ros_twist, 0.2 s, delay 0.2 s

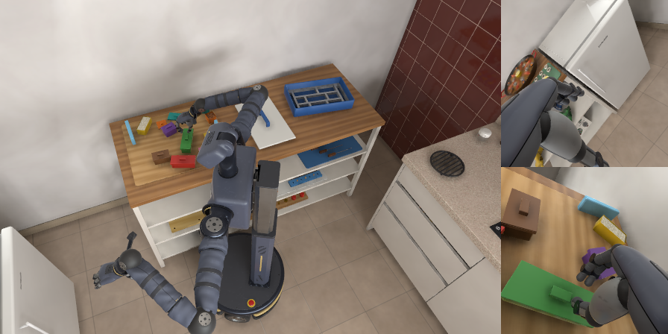R 389 -494 95, 2 2 -100, 100 -1 2, 23, tips 15 28 123, 23 67 125, 6 67 124, -10 42 58, -22 41 52. L 417 414 243, 0 0 -100, -99 -15 0, 96, tips 15 12 123, 21 -106 124, 4 -106 125, -13 -107 122, -28 -104 102. Base. Camera -132 838 1572, 7 -60 -79, -99 -12 1

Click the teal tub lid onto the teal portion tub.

right_twist: {linear: {x: 0.109, y: -0.189, z: 0.002}, angular: {x: 0.01, y: 0.04, z: -1.62}}
right_gripper: {position: 0.028}
right_thumb: {thumb_x: 0.000, thumb_y: 0.000, thumb_z: 0.000}
right_index: {index_x: 0.000, index_y: 0.000, index_z: 0.000}
right_middle: {middle_x: 0.000, middle_y: 0.000, middle_z: 0.000}
right_ring: {ring_x: 0.000, ring_y: 0.000, ring_z: 0.005}
right_little: {little_x: 0.004, little_y: -0.009, little_z: 0.010}
left_twist: {linear: {x: 0.000, y: 0.000, z: 0.000}, angular: {x: 0.00, y: 0.00, z: 0.00}}
left_gripper: {position: 0.096}
left_thumb: {thumb_x: 0.000, thumb_y: 0.000, thumb_z: 0.000}
left_index: {index_x: 0.000, index_y: 0.000, index_z: 0.000}
left_middle: {middle_x: 0.000, middle_y: 0.000, middle_z: 0.000}
left_ring: {ring_x: 0.000, ring_y: 0.000, ring_z: 0.000}
left_little: {little_x: 0.000, little_y: 0.000, little_z: 0.000}
cmd_vel: {linear: {x: 0.000, y: 0.000}, angular: {z: 0.00}}
